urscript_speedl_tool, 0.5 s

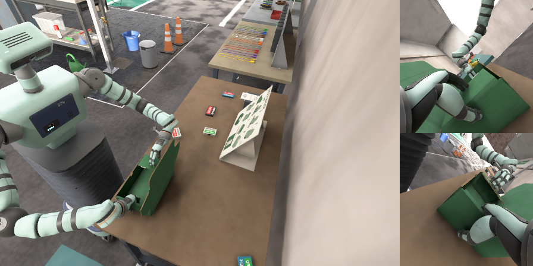R -257 881 381, 9 100 0, 37 -4 93, 4, tips 13 32 103, 18 47 104, 3 50 102. L -184 816 587, -14 88 -46, 25 48 84, 56, tips 13 -5 105, 18 -74 106, 3 -74 105. Base. Camera 1695, 3 72 69, 100 -4 0

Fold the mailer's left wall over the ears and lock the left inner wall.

speedl(in_tool([0.000, -0.001, 0.000, 0.00, 0.00, 0.00]), a=5) # right
rq_move(255) # right
set_thumb([0.000, 0.000, 0.000]) # right
set_index([0.000, 0.000, 0.000]) # right
set_middle([0.000, 0.000, 0.000]) # right
speedl(in_tool([0.001, -0.001, 0.006, -0.11, 0.00, 0.00]), a=5) # left
rq_move(75) # left
set_thumb([0.000, 0.000, 0.000]) # left
set_index([0.000, 0.000, 0.000]) # left
set_middle([0.000, 0.000, 0.000]) # left
set_base([0.000, 0.000, 0.000])
